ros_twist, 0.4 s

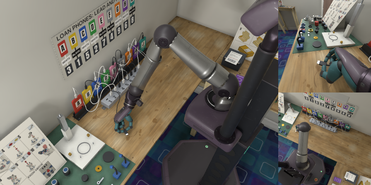R 355 358 33, -46 20 -86, 38 92 1, 4, tips 18 33 106, 18 60 108, 6 45 64, -10 42 58, -22 41 52. Base. Camera -175 811 1168, 45 -47 -76, -72 -69 0

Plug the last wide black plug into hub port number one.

twist: {linear: {x: 0.108, y: -0.039, z: 0.067}, angular: {x: -0.02, y: -0.93, z: 0.47}}
gripper: {position: 0.000}
thumb: {thumb_x: 0.000, thumb_y: 0.000, thumb_z: 0.000}
index: {index_x: 0.000, index_y: 0.000, index_z: 0.000}
middle: {middle_x: 0.000, middle_y: 0.000, middle_z: 0.000}
ring: {ring_x: 0.000, ring_y: 0.000, ring_z: 0.000}
little: {little_x: 0.000, little_y: 0.000, little_z: 0.000}
cmd_vel: {linear: {x: 0.000, y: 0.000}, angular: {z: 0.000}}
